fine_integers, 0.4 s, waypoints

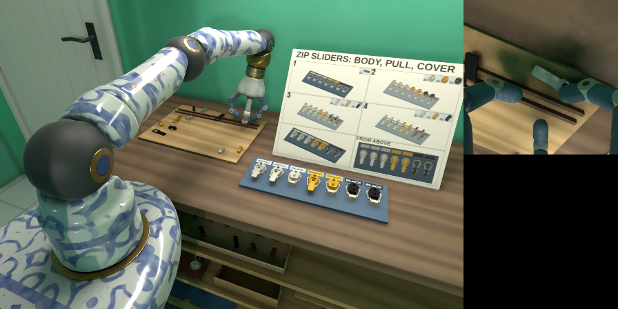R 667 -33 23, -17 15 -97, -22 -97 -12, 44, tips 0 -30 133, 26 15 133, -26 15 132. Base. Camera -166 -344 496, 76 33 -57, 39 -92 -2
66749,-3326,2299,-29759,3104,2783,4421,0,-3031,13260,2593,1497,13251,-2606,1500,13242,0,0,0

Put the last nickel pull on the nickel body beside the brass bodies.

66686,-3319,1667,-29747,3116,2800,4400,0,-2983,13255,2580,1488,13253,-2659,1487,13239,0,0,0
